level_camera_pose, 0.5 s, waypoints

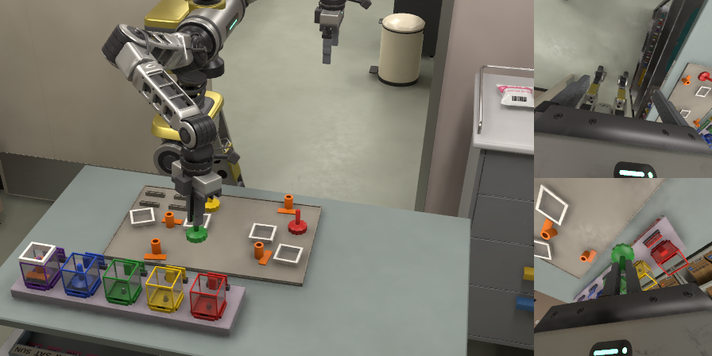R -157 954 1265, -8 99 -7, 69 1 -72, 11. L 168 817 1828, 0 100 0, -24 0 -97, 110. Base. Camera 1123, 0 56 83, 100 0 0
R461739566492599493569501428011 L542704707500600500476500403110 B500500500

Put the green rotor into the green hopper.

R422738545493599493572500431008
